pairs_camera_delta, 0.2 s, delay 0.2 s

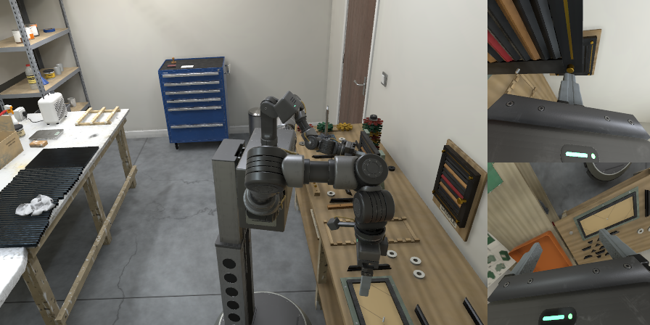R 303 280 942, 5 87 49, 22 -49 84, 110. L 627 -28 1869, 93 26 -27, -4 -65 -76, 0. Base. Camera 2001, -5 -87 -49

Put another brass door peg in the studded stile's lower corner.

R: position x=-1 y=-2 z=+1 rotation rx=+0.0 ry=+0.1 rz=-0.1 | L: position x=-57 y=-2 z=+16 rotation rx=-6.9 ry=-4.5 rz=+7.6 grip=+15 | base forward=+0 left=+0 turn_left=+0.1
